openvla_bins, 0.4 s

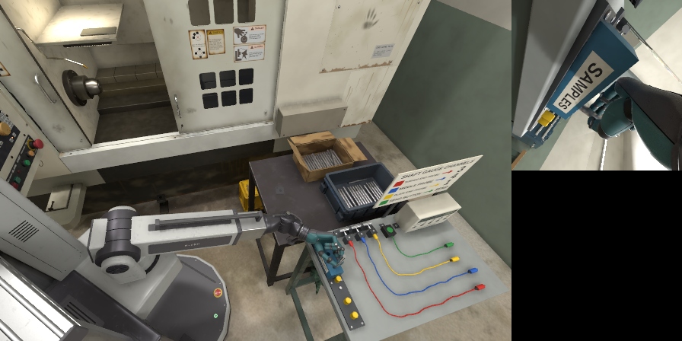R 289 324 857, 37 71 -59, 93 -25 28, 9, tips 15 35 122, 23 59 122, 6 59 123, -8 28 64, -17 31 57. Base. Camera 1020, 3 -65 -76

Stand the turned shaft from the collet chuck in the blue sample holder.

128 128 128 128 128 128 32 128 117 131 129 132 129 128 134 130 127 128 129 128 128 128 128 128 128
